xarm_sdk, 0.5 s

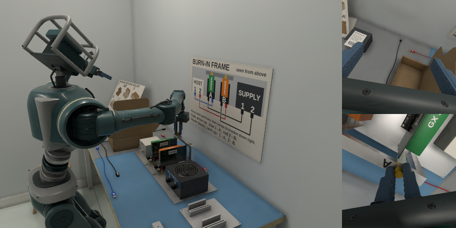R 581 -58 157, 0 -1 -100, -55 83 0, 14. L 365 394 429, 86 2 -51, 3 -100 1, 110. Base. Camera -177 -1036 669, 56 77 -31, 81 -59 0
right.set_servo_cartesian([581.3, -57.6, 157.4, -179.8, -0.4, -146.5])
right.set_gripper_position(109)
left.set_servo_cartesian([364.8, 393.9, 428.7, 179.0, -59.2, 2.8])
left.set_gripper_position(850)
base.move(0.0, 0.0, 0.0)

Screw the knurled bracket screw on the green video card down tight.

right.set_servo_cartesian([581.3, -57.6, 156.9, -179.8, -0.4, -163.9])
right.set_gripper_position(0)
